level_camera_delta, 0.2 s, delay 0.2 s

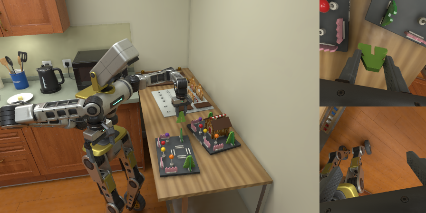R -251 612 699, 0 100 0, -49 0 -87, 110. L 108 756 1178, 0 100 1, -96 0 -28, 39. Base. Camera 914, -2 51 86, 100 3 0

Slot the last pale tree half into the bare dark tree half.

R500501500500500500500 L497493433499520500498 B500500500
